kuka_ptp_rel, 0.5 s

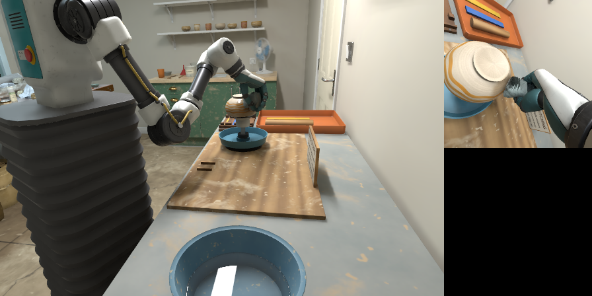R joints 12 20 118 -6 -102 19, 430 -386 181, -10 -21 -97, 90 -43 -1, 0, tips 15 47 121, 22 59 125, 4 55 124, -13 51 122, -28 54 109. Torso joints 449. Base. Camera -406 -890 412, 73 58 -36, 60 -80 -5

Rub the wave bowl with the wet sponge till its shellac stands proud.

PTP_REL {A1 -2.67, A2 13.88, A3 -10.30, A4 27.63, A5 20.78, A6 1.22}
